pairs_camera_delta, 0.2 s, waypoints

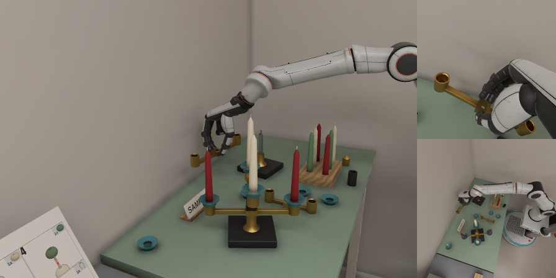R 30 34 1347, -9 95 28, -76 -25 60, 26, tips 22 43 176, 33 91 178, 9 91 178, -14 59 83, -30 58 75. Base. Camera 627, -3 -94 -34

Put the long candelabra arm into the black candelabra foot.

position x=+34 y=-41 z=+14 rotation rx=+0.6 ry=+0.3 rz=-1.0 grip=-15 thumb thumb_x=+2 thumb_y=+21 thumb_z=-6 index index_x=-1 index_y=-10 index_z=-3 middle middle_x=+0 middle_y=-11 middle_z=-4 ring ring_x=-1 ring_y=+1 ring_z=-3 little little_x=+0 little_y=+1 little_z=-3 | base forward=+0 left=+0 turn_left=+0.0
